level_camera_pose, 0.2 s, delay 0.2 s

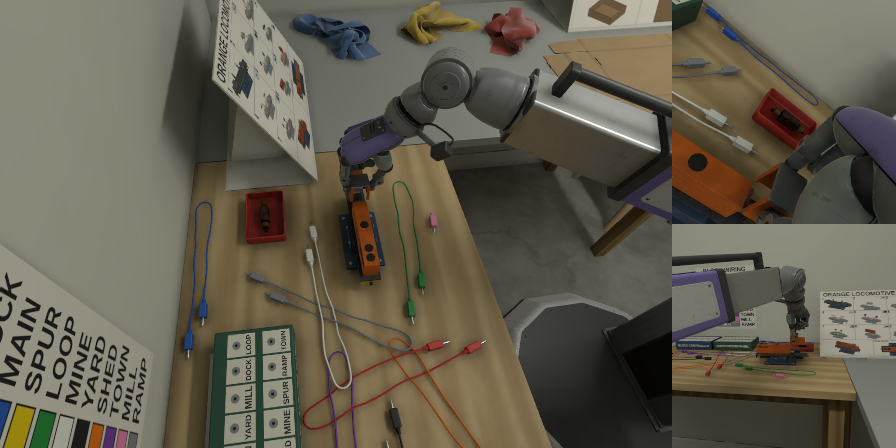R 45 524 436, 0 100 0, -100 0 -7, 8, tips 16 28 121, 17 71 123, 7 32 70, -8 29 65, -17 31 56. Base. Camera 625, 0 83 56, 100 0 0
R511631359500600500400500493008t500500500i500500500m500500500r500500500l500500500 B500500500

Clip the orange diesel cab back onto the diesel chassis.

R511634359500600500400500494000t506535483i504463487r500500498l501500501
